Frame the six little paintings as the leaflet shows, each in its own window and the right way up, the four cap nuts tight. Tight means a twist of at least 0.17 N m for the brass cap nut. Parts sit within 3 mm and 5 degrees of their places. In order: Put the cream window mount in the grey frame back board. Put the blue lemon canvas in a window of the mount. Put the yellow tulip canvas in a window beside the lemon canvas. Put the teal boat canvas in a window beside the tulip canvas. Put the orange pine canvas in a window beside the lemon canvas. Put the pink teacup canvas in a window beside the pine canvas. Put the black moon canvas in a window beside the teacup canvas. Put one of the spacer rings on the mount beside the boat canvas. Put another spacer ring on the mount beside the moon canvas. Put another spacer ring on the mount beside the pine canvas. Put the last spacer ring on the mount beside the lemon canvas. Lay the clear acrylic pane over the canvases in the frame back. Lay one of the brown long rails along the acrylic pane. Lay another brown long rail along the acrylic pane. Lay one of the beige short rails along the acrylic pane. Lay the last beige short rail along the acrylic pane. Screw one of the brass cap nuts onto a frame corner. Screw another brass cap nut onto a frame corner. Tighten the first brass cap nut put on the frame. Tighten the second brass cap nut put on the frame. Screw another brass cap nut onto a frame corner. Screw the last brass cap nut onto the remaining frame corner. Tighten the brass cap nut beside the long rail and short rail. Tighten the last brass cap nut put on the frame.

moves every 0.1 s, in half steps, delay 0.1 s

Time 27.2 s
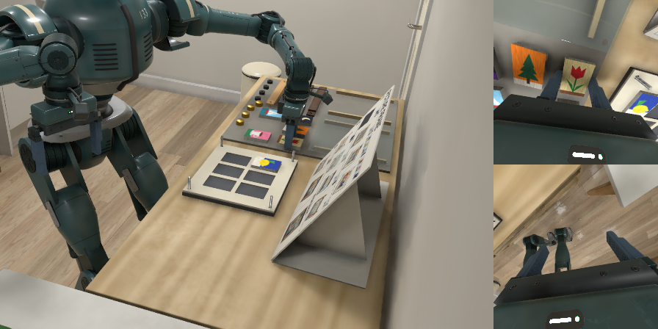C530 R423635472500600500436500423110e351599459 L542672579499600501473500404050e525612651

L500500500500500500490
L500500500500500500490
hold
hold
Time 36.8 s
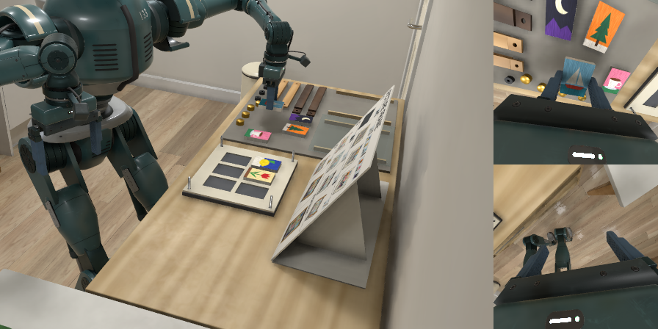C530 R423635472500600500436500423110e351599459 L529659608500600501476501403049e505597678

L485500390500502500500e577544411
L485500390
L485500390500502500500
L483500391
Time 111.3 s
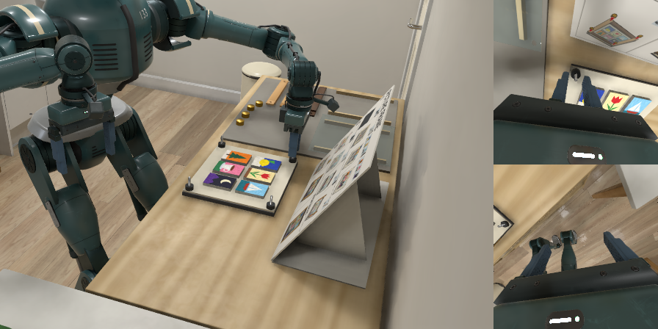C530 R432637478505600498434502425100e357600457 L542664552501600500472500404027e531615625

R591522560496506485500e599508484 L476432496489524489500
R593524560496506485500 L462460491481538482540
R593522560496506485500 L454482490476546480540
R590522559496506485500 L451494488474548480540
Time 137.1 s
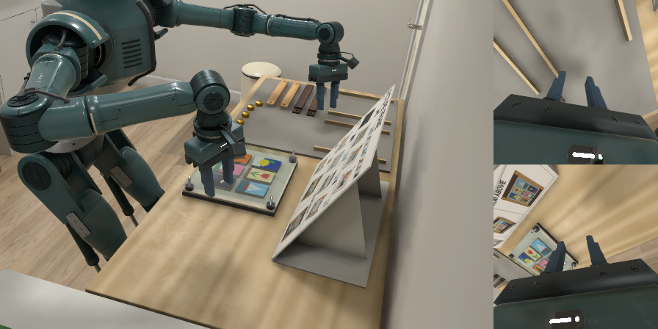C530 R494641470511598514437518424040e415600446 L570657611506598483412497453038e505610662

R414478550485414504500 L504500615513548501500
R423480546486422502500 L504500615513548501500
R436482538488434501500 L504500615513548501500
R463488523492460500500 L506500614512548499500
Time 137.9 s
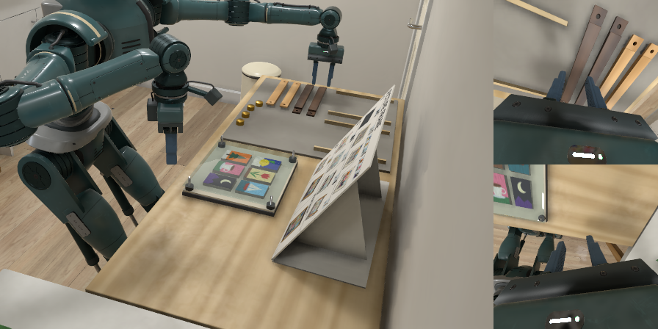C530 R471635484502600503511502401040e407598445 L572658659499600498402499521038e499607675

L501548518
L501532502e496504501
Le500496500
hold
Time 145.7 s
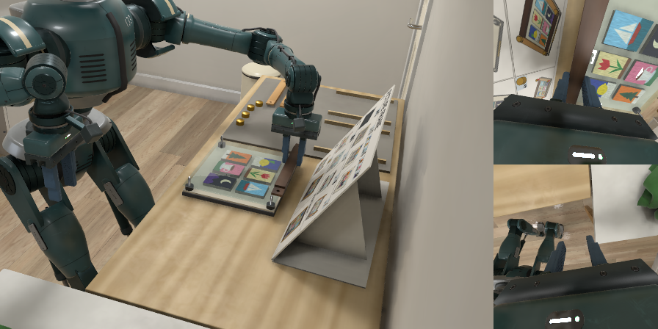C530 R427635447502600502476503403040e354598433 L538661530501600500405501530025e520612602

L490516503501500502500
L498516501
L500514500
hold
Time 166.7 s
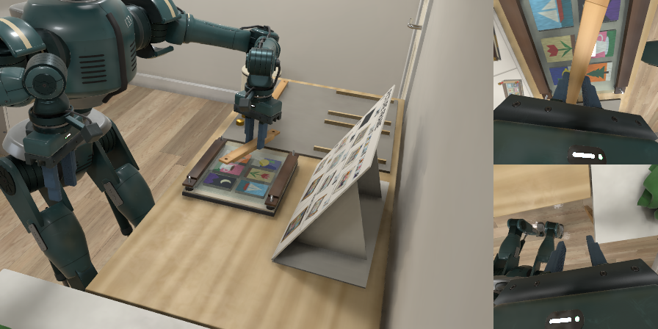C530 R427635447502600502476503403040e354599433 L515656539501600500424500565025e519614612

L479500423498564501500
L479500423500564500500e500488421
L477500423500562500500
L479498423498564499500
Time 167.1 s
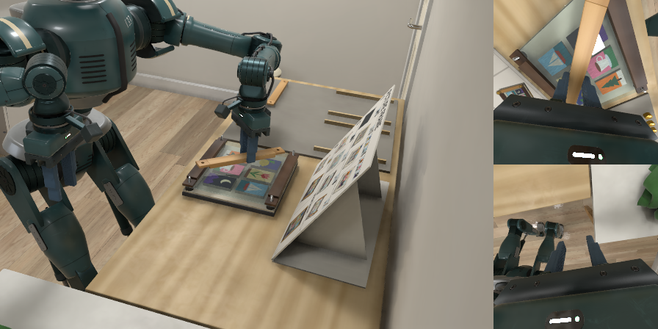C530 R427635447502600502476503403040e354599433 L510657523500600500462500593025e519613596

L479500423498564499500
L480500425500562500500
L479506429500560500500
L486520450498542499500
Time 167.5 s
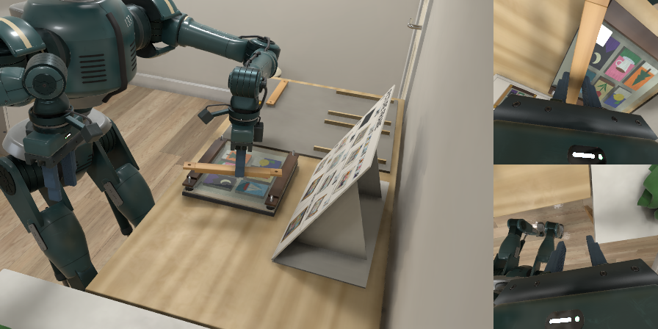C530 R427635447502600502476503403040e354598433 L506657506500600500509500600025e517611579

L493532473498522499500
L497524490500510500500
L499508498
hold
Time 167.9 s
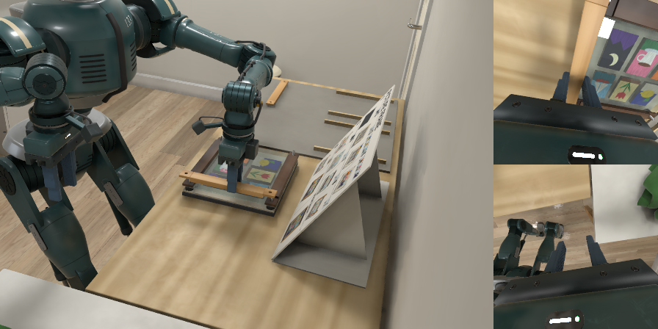C530 R427635447502600502476503403040e354598433 L504662499500600500530500595025e514613573

hold
hold
L500500500
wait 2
L506504513
L509508527
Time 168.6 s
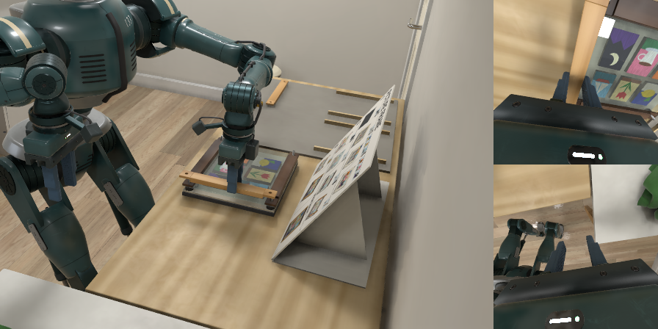C530 R427635447502600502476503403040e354598433 L504662499500600499530500595025e514613573

L508514523502500501500
L503516510
L499516502
L500514500
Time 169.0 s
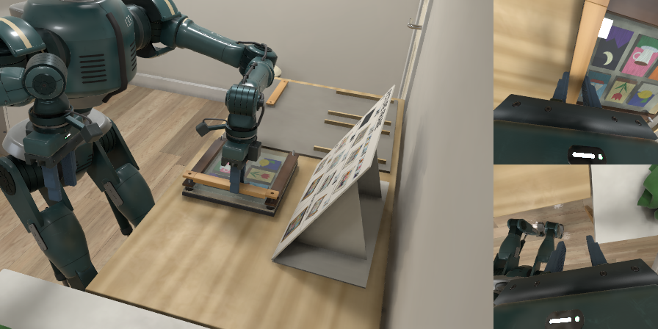C530 R427635447502600502476503403040e354598433 L505665503500600501530499595025e515615576

L500508500
hold
L500500500
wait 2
L499506498
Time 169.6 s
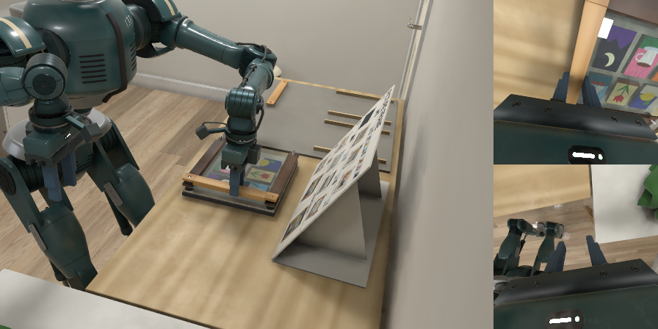C530 R427635447502600502476503403040e354598433 L505666503500600501530500595025e515616576

L499510498
L499510498
L500508500
hold
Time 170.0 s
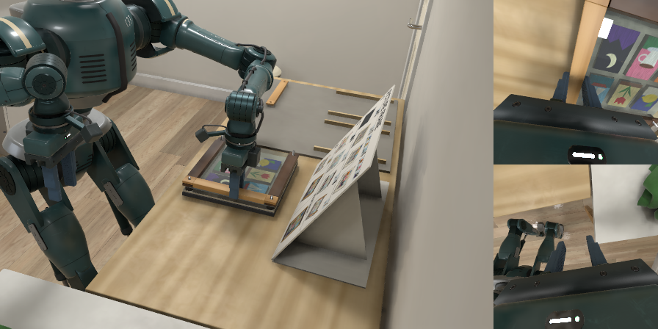C530 R427635447502600502476503403040e354598433 L505668502500600501530499595025e515616576

hold
hold
L500502500500500500514
L500502500500500500506
hold
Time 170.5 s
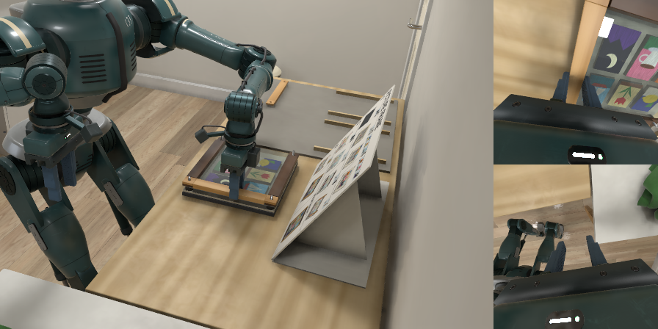C530 R427635447502600502476503403040e354598433 L505668502501600500530499595027e515616576

hold
hold
hold
L501472502501498502500
L501446510501496502500
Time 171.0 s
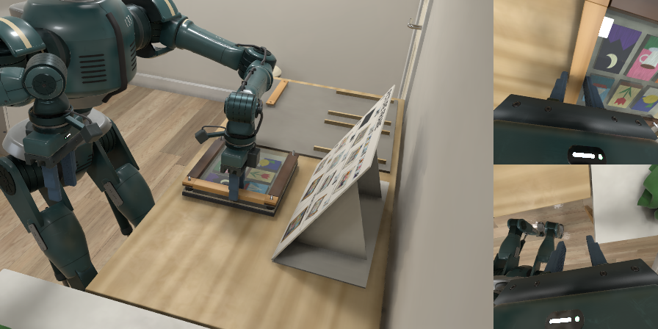C530 R427635447502600502476503403040e354598433 L505668503500600501530499595031e515616576

L508446537500490500500
L514464567500482500506e522482565
L518482590500476500500
L520492604500472500500
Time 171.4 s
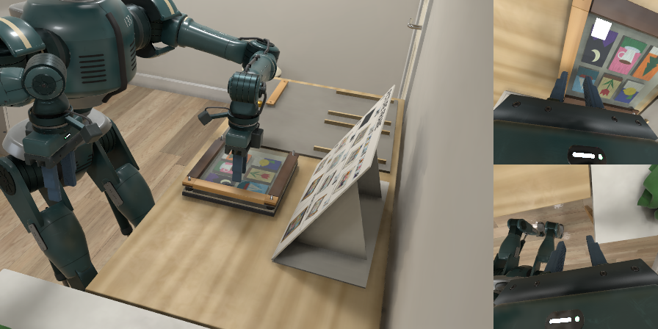C530 R427635447502600502476503403040e354598433 L507658510500600500523500597034e518612583

L521500608500472500500
L523500610501472502500
L521502608502470501500
L521502608502470499500
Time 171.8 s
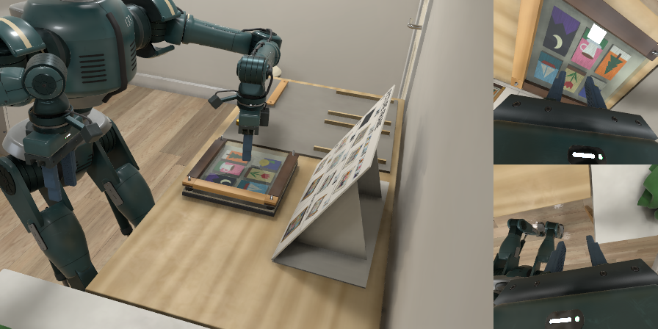C530 R427635447502600502476503403040e353598433 L512657536500600500499500600037e519612612

L523502610500470500500
L523500608501472502500
L521500608502472501500
L521500608502470499500
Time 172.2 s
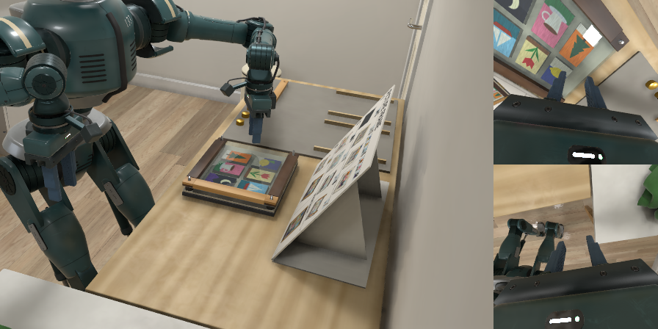C530 R427635447502600502476503403040e353598433 L516658556500600500480500598037e514611631

L523500610500470500500
L523500608500472500500
L520500606501472502500
L521500608502472501500
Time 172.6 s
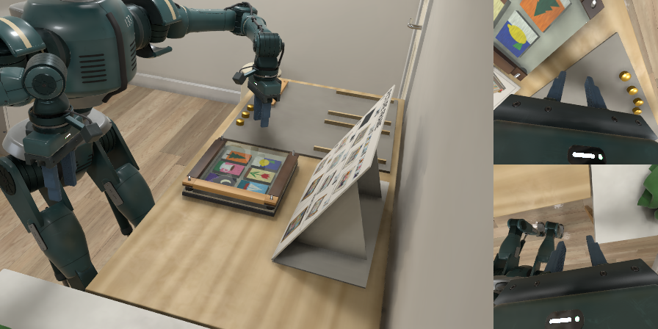C530 R427635447502600502476503403040e354598433 L521657583500600500457500590037e498604657

L523500608502472499500
L523500608500470500500
L521500608500470500500
L521500608500472500500e435476536
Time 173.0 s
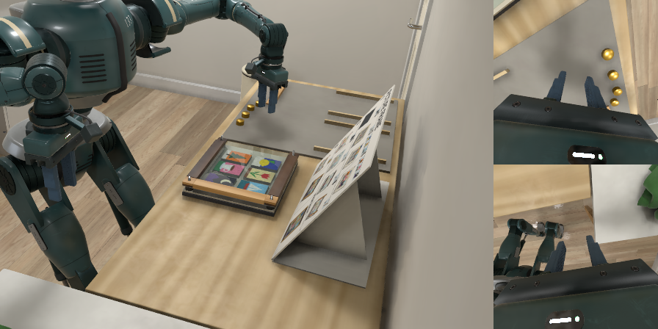C530 R427635447502600502476503403040e354598433 L525657603500600500440500580037e486598667

L521500608500472500500
L523500608502470499500
L521500608502470499500
L520500606500472500500
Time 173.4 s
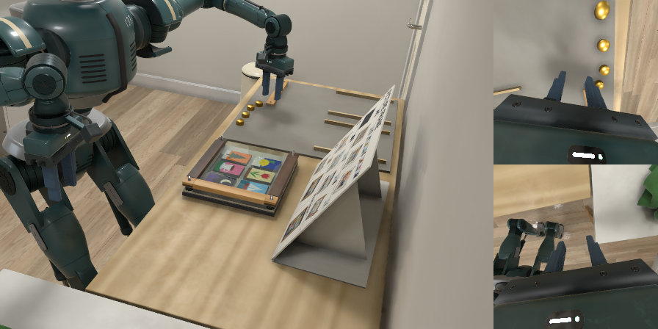C530 R427635447502600502476503403040e354598433 L530657627500600500424500565037e473593674

L521500608500472500500
L523500608502472499500
L523500608502470499500e485498504
L520502606500472500500e490502503
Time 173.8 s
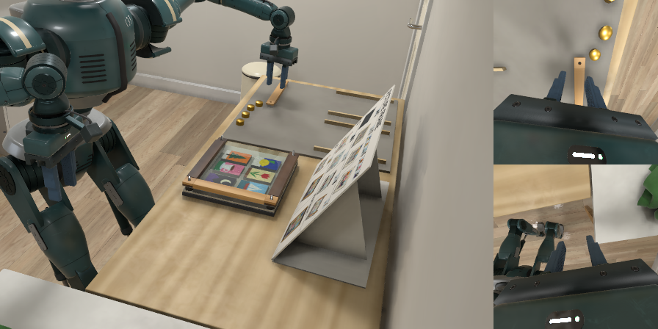C530 R427635447502600502476503403040e354598433 L534657650500600500412500548037e466589676

L518514597500476500500e498504501
L514530577502480499500e508504498
L510544545502486499500e516510498
L505548517
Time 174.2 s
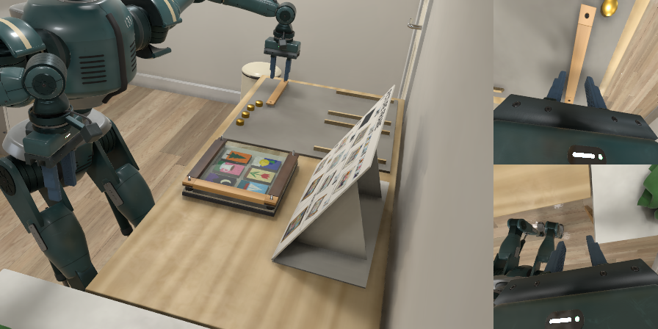C530 R427635447502600502476503403040e354599433 L538660670500600500405500530037e465590676

L502530501
hold
L500500500
hold
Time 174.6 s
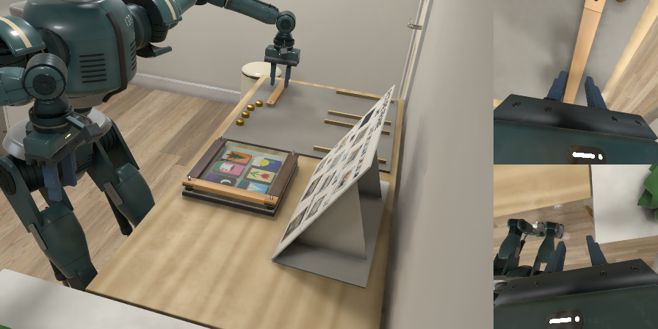C530 R427635447502600502476503403040e353598433 L539667672500600500404500528037e467591675

hold
hold
L500518500
L500536500502502499500
L500532500
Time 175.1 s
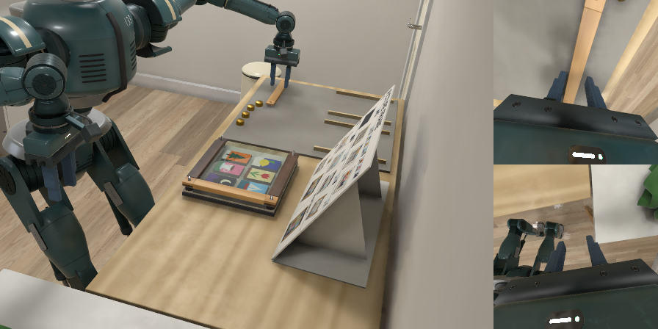C530 R427635447502600502476503403040e353598433 L539668672500600500404500528037e468592675

L499516498
hold
L500502500
L500500500500500500463
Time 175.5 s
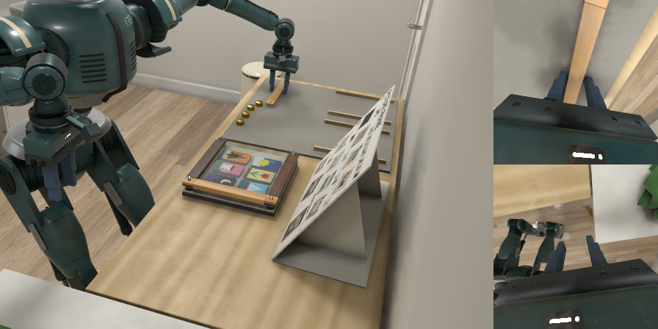C530 R427635447502600502476503403040e353598433 L539673672500600501404500529037e469592675

L500500500
hold
hold
hold
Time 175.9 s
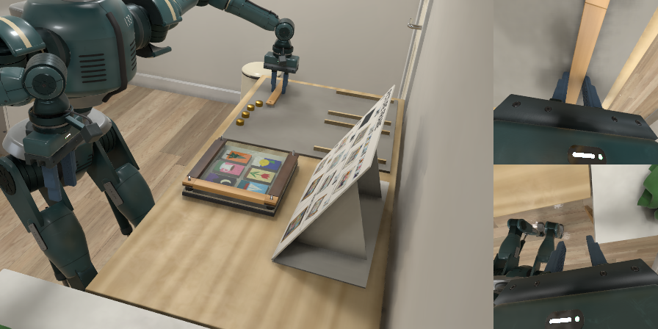C530 R427635447502600502476503403040e353598433 L539673672500600501404500529025e469592675

hold
L500470500
L499440498
L496424486500494500500
L494426469500486500500
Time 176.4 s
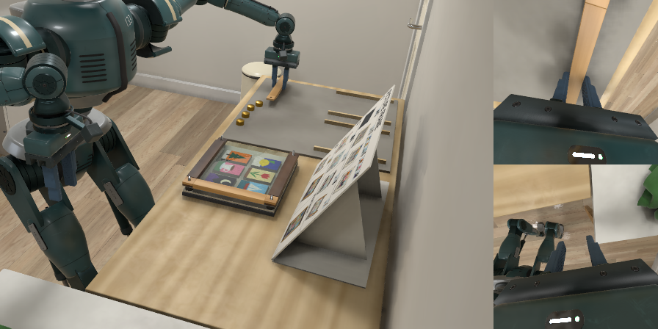C530 R427635447502600502476503403040e354598433 L539667672500600501404500529025e467591676

L488450439500474500500
L480480410498464501500
L478498396498458501500
L479500392498456501500
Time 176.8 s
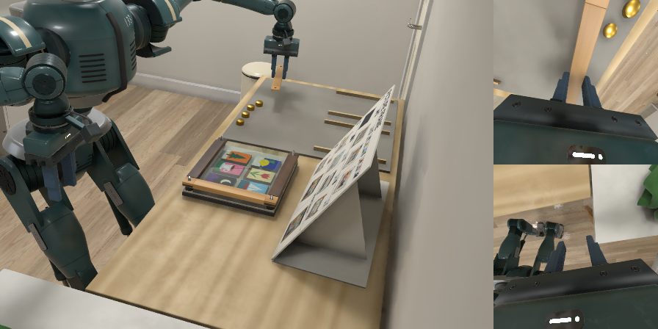C530 R427635447502600502476503403040e354598433 L536656660500600501401500511025e464589676

L477500392498456501500e521510494
L477500390498454501500e529516492
L477500390498454501500e535520491
L477500392498456501500e545516484
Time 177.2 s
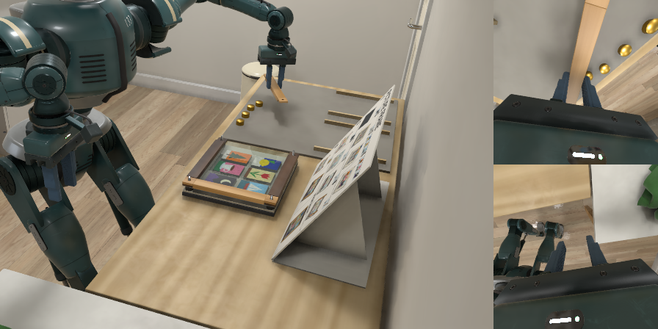C530 R427635447502600502476503403040e354598433 L531656637500600501402501478025e468590675

L477500392498456501500e553520480
L477502392498454501500
L477500392498454501500
L478500394499456502500
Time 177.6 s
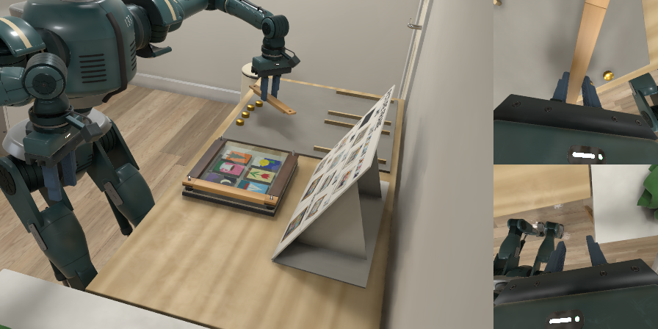C530 R427635447502600502476503403040e354598433 L526656613500600501415501447025e479595671

L477500392500456500500
L477502392500454500500
L477500392498454501500
L478500394498456501500
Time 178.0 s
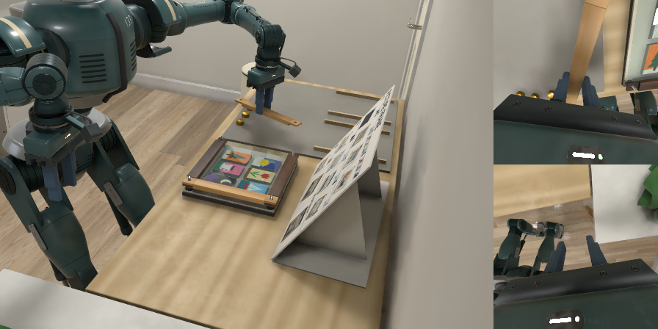C530 R427635447502600502476503403040e354598433 L521656587500600501440501420025e499604656

L478502396500456500500
L480504404500460500500
L487520435498474501500e532516444
L492532471498486501500
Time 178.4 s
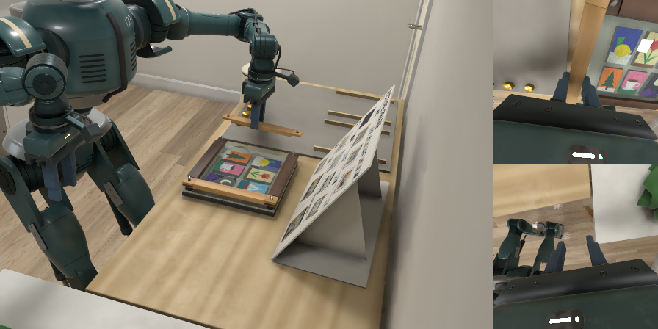C530 R427635447502600502476503403040e354598433 L517657568500600501464501407025e510610641

L498524492
hold
hold
hold
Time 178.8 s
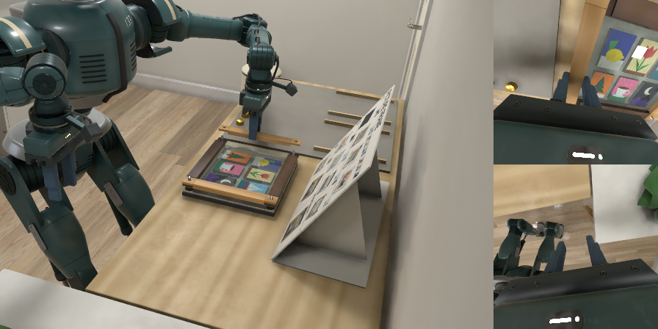C530 R427635447502600502476503403040e354598433 L516661564500600500470500405025e511612638

hold
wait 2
L496504486
L491508475
L492514479
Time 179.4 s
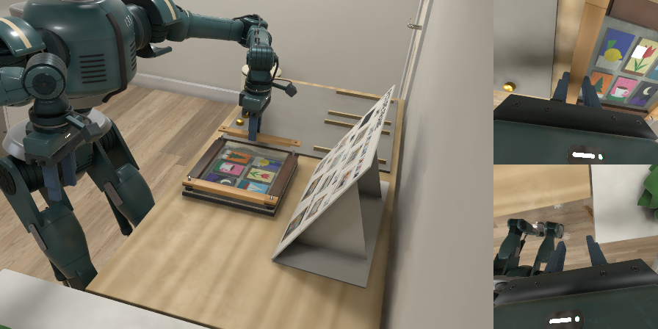C530 R427635447502600502476503403040e354598433 L515662562500600500470500405025e511612637

L495516491
L499516498
L500514500
L500508500
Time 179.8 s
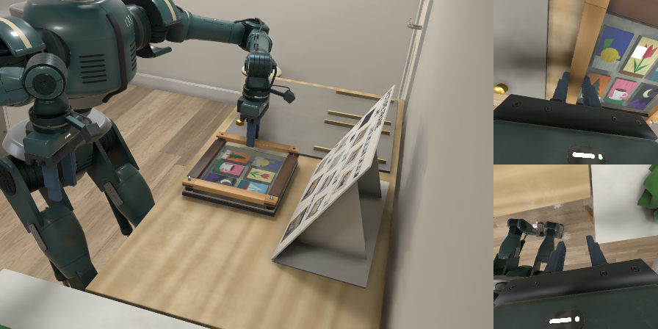C530 R427635447502600502476503403040e354598433 L515665560500600501470500405025e512614634

hold
L500500500
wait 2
L500504500
L500510500
L500510500
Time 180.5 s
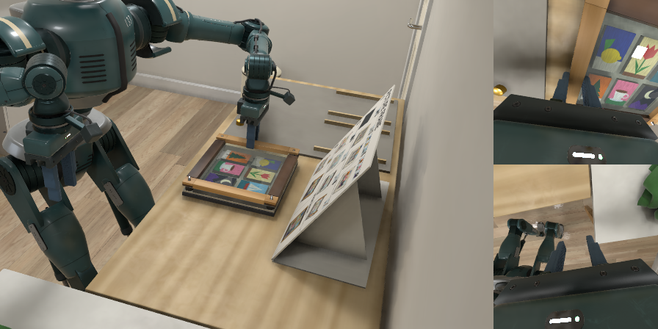C530 R427635447502600502476503403040e354598433 L515666560500600500470500405025e512614635

L500506500
hold
L501502502
hold
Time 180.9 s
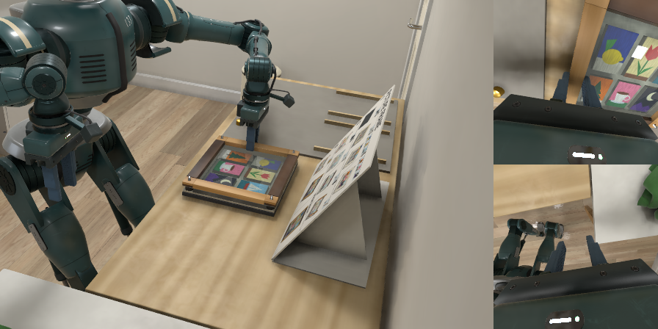C530 R427635447502600502476503403040e354598433 L515668560500600500470500405025e512615635

hold
L502500499500500500514
L502500499500500500506
L500500500
hold
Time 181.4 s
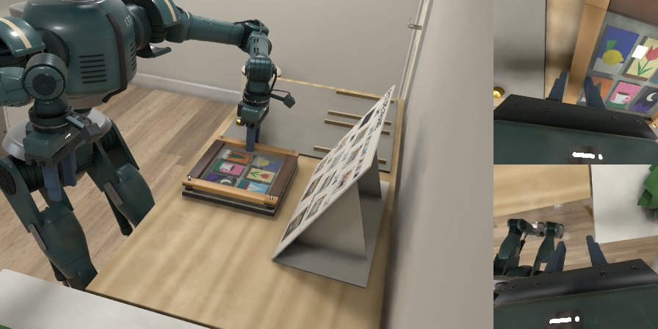C530 R427635447502600502476503403040e354598433 L515668560499600500470500405033e512615635

hold
hold
L501476502
L500452506
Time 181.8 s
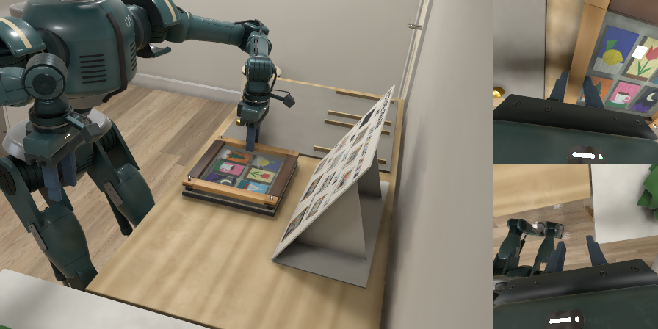C530 R427635447502600502476503403040e354598433 L515667560499600501470500405031e512615635

L495448528500494500500
L490458555500488500509
L485476576500482500500
L483492592500478500500
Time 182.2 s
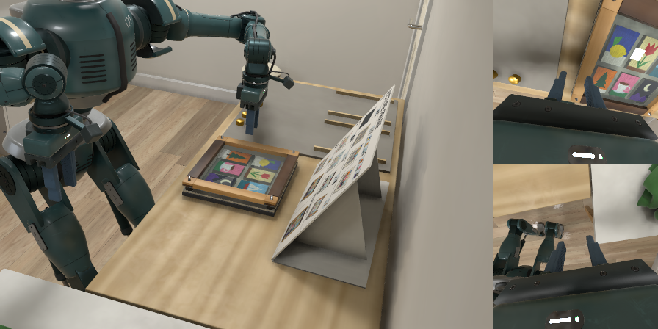C530 R427635447502600502476503403040e354598433 L513657568500600500476500403039e510610641

L483500598500476500500
L483500600500476500500
L483500598500478500500
L482502596502478499500
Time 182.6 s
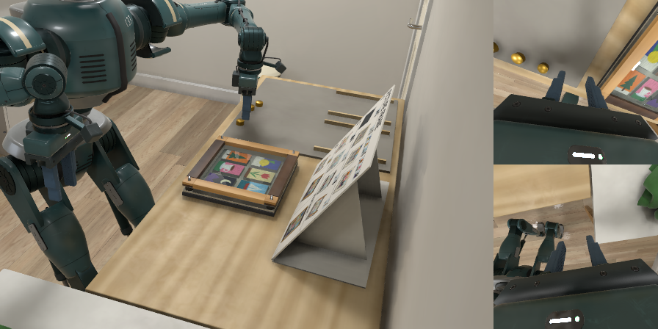C530 R427635447502600502476503403040e354598433 L509657592500600500495500400040e489600664

L484516585502482499500
L487530566501486502500
L494540539501490502500
L500542515
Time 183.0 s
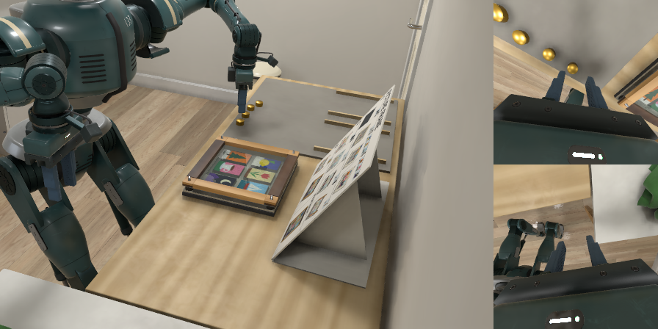C530 R427635447502600502476503403040e354598433 L506661606500600500506500400040e476592672

L501526502
L500508500
hold
hold
hold
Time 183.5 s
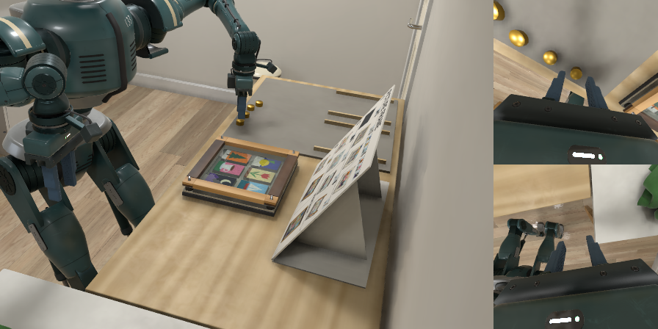C530 R427635447502600502476503403040e354598433 L506666607500600500507500400040e476592672

L499516498
L499530498
L500532500
L500524500
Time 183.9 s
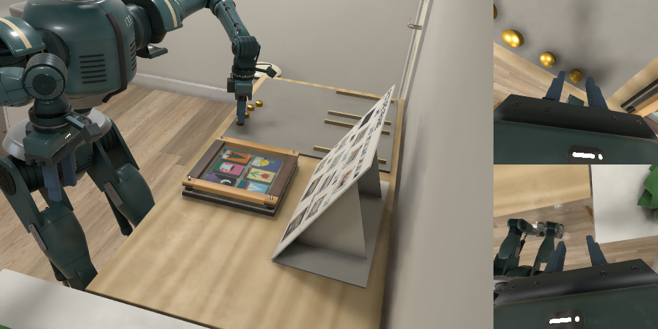C530 R427635447502600502476503403040e354598433 L506670606500600500507500400040e477592671

L500516500
L500508500
L500504500
hold
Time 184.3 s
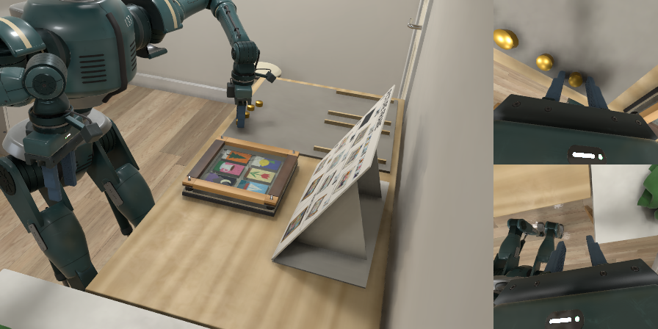C530 R427635447502600502476503403040e354598433 L506673606500600500507500400040e478593671

hold
L500500500500500500460
hold
hold
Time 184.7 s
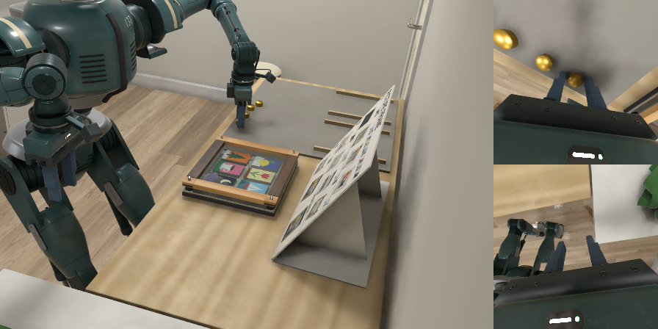C530 R427635447502600502476503403040e354598433 L506673606500600500507500400033e479593671

hold
hold
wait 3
L500468500
L500432500e478498510
